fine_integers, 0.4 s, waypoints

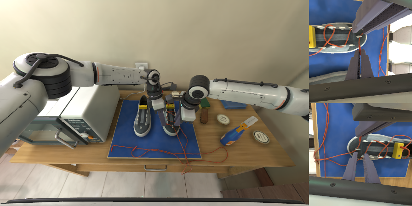R 447 -117 124, 11 10 -99, 99 -8 10, 18. L 447 -47 110, -27 -24 -93, -95 -12 30, 5. Base. Head 0 49. Camera 148 0 609, 66 0 -75, 0 -100 0
44717,-11666,12382,-22958,-21287,-2396,1782,44717,-4686,10950,21105,-17989,-635,453,0,0,0,17,8502

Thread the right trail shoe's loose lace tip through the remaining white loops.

45931,-11107,13118,-22265,-21244,322,1783,45823,-5638,11562,19650,-19391,4494,0,16,7,7,5,8485
